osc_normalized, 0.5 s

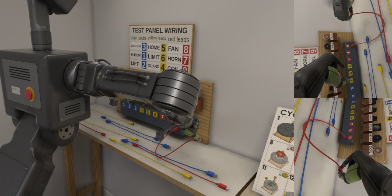R 381 -447 100, 47 -50 -72, 74 68 1, 1, tips 15 34 124, 16 57 126, 7 44 68, -10 40 60, -21 40 54. L 373 -150 196, 58 40 -71, -57 82 -1, 15, tips 15 -25 124, 15 -68 125, 7 -43 74, -10 -41 66, -21 -39 59. Base. Camera -467 -751 509, 81 53 -27, 55 -84 1

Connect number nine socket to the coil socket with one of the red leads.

[0.150, 0.226, 0.255, 0.015, -0.009, 0.434, 0.99, 0.000, 0.021, -0.005, 0.001, -0.019, -0.009, 0.000, 0.004, -0.017, 0.000, 0.006, -0.010, -0.002, 0.007, -0.015, 0.002, 0.000, -0.001, 0.000, 0.000, 0.000, 0.68, 0.000, 0.000, 0.000, 0.000, 0.000, 0.000, 0.000, 0.000, 0.000, 0.000, 0.000, 0.000, 0.000, 0.000, 0.000, 0.000, 0.000, 0.000]
